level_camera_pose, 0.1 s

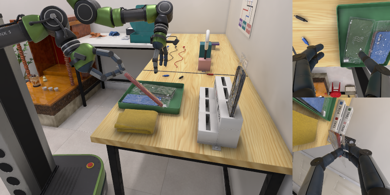R -92 203 569, 93 36 -7, 36 -87 34, 0, tips 0 -3 142, 12 7 146, -12 7 146. L 52 290 848, 0 100 0, -38 0 -93, 87, tips 0 53 145, 12 -52 147, -12 -52 147. Base. Camera 1203, -2 47 88, 100 4 0
R477551392593536493536413534000t500500500i500500500m500500500 L513573462500600500462500407087t500500500i500500500m500500500 B500500500

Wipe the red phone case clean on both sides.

R481558391590538479539408499000t500523485i500478488m500477487
